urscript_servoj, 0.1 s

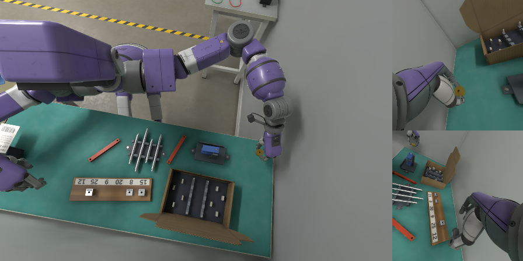R joints 122 59 -37 120 102 -98 19, 431 -181 241, 0 0 -100, 71 71 0, 27, tips 17 18 107, 16 76 108, 6 44 74, -10 40 66. L joints 89 117 -57 102 107 -49 -3, 393 566 100, 0 1 -100, -99 -15 0, 12, tips 15 -28 124, 16 -66 125, 6 -44 65, -10 -41 57. Torso joints 255. Base. Camera 515 241 801, -32 9 -94, 9 99 7
servoj([2.1331, 1.0247, -0.6532, 2.0891, 1.7761, -1.7024, 0.3267]) # right
rq_move(183) # right
set_thumb([0.017, 0.018, 0.107]) # right
set_index([0.016, 0.076, 0.108]) # right
set_middle([0.006, 0.044, 0.074]) # right
set_ring([-0.010, 0.040, 0.066]) # right
servoj([1.5535, 2.0430, -0.9893, 1.7745, 1.8738, -0.8475, -0.0593]) # left
rq_move(224) # left
set_thumb([0.015, -0.028, 0.124]) # left
set_index([0.016, -0.066, 0.125]) # left
set_middle([0.006, -0.044, 0.065]) # left
set_ring([-0.010, -0.041, 0.057]) # left
set_torso([0.255])
set_base([0.000, 0.000, 0.0000])

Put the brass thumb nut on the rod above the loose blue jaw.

servoj([2.1343, 1.0250, -0.6524, 2.0882, 1.7770, -1.7028, 0.3263]) # right
set_thumb([0.016, 0.018, 0.107]) # right
servoj([1.5740, 2.1046, -0.9399, 1.9571, 1.8446, -0.8689, 0.0616]) # left
rq_move(255) # left
set_thumb([0.016, -0.046, 0.119]) # left
set_index([0.018, -0.049, 0.120]) # left
set_middle([0.006, -0.045, 0.063]) # left
set_ring([-0.010, -0.042, 0.056]) # left
set_base([0.000, 0.000, 0.0001])
